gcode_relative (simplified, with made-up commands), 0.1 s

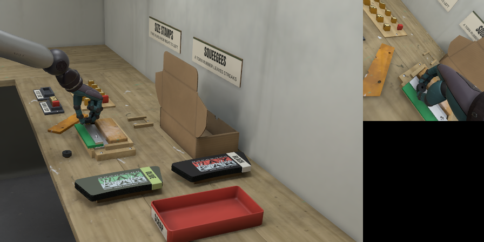R 585 37 67, -1 -1 -100, 80 61 -2, 19, tips 14 28 124, 24 63 125, 7 62 125, -10 43 56, -22 42 51. Base. Camera 676 -1388 631, 14 92 -37, 99 -14 4

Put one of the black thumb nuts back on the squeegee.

G91 G1 X0.0 Y0.0 Z0.0 A0.0 B0.0 C-6.7 S4.5
